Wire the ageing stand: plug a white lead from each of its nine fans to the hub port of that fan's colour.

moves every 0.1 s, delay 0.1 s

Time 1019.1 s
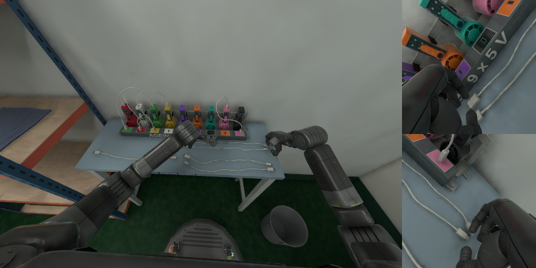C549 R582632344503600496489505599012t517527607i517565608m506544574r490541566l478539559e606608252 L486633355480598505475500403010t518471606i518436608m507457574r490460566l479461559e427610288

R501500505502494494500t500499498i502492497m500500498r500500499l501500499
R501499505503494494500t500499500i500499500m501500500r500500501l501500500
R501499504503493494500t500501499i500498499
R501499504503493494500t501508498i500496498m500500499r500500498l500500499
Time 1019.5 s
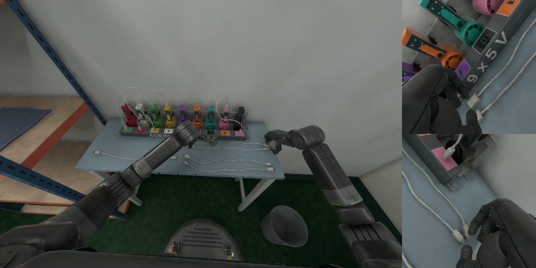C549 R583632347512599500481502598009t517528606i518561607m506543573r490540566l479539559e607607253 L486633355480598505475500403010t518471606i518436608m507457574r490460566l479461559e427610288

R501499504502494494500t500502500i499502500m500500501r499500500l500500501
R501499504503494494500i499503501
R501499504503494494500r500500501l500500501
R501500504502494494500
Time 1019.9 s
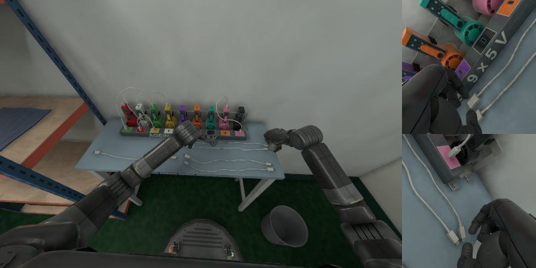C549 R584632349520598505472501596007t517531606i518563607m507543574r490540566l479539560e608606254 L486633355480598505475500403010t518471606i518436608m507457574r490460566l479461559e427610288

R501500504502494494500
R501500504503494494500
R501499503502496496500
hold
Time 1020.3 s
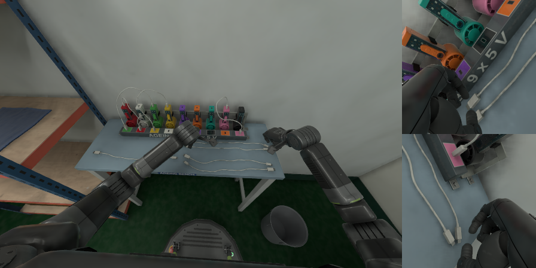C549 R585633351527596510464500593008t517530606i518563608m507543575r490540566l479539560e609605254 L486633355480598505475500403010t518471606i518436608m507457574r490460566l479461559e427610288

hold
hold
R498498497499502502500t500494501i500505500
R497498495499505505500t499491499i499511500
R496498494498506506500t498485503i498516502
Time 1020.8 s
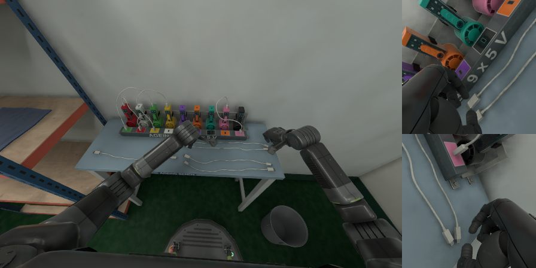C549 R585633351527596509464501593009t517529606i518564608m507543575r490540566l479539560e609605254 L486633355480598505475500403010t518471606i518436608m507457574r490460566l479461559e427610288

R496498494498506506500t497485509i498517510
R497498495498506506500t498484515i498515517
R497499494497506506500t501485515i499513515
R497498494497506505500t501491509i500507507
